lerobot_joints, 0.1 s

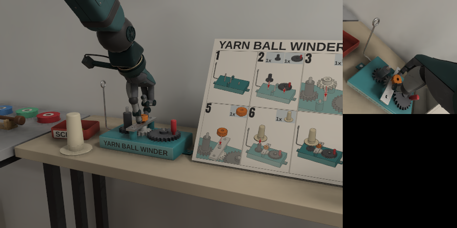R joints 13 31 102 11 0, 653 -126 821, 0 0 -100, 97 -23 0, 12, tips 13 28 125, 16 67 125, 7 45 70. Torso joints 479. Base. Camera -150 -388 1062, 94 22 -27, 22 -97 -2
{"j1.pos": 13.4, "j2.pos": 30.5, "j3.pos": 101.8, "j4.pos": 10.5, "j5.pos": -0.2, "grip.pos": 13, "thumb_x.pos": 12.8, "thumb_y.pos": 28.1, "thumb_z.pos": 124.8, "index_x.pos": 15.9, "index_y.pos": 66.5, "index_z.pos": 125.3, "middle_x.pos": 6.6, "middle_y.pos": 44.7, "middle_z.pos": 70.2, "t1.pos": 478.7, "forward.pos": 0.0, "left.pos": 0.0, "turn_left.pos": 0.0}

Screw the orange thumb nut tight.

{"j1.pos": 13.5, "j2.pos": 30.5, "j3.pos": 101.8, "j4.pos": 10.6, "j5.pos": -0.2, "grip.pos": 17, "thumb_x.pos": 14.8, "thumb_y.pos": 25.1, "thumb_z.pos": 124.8, "index_x.pos": 14.9, "index_y.pos": 70.5, "index_z.pos": 125.3, "middle_x.pos": 6.6, "middle_y.pos": 44.7, "middle_z.pos": 69.4, "t1.pos": 478.8, "forward.pos": 0.0, "left.pos": 0.0, "turn_left.pos": 0.0}
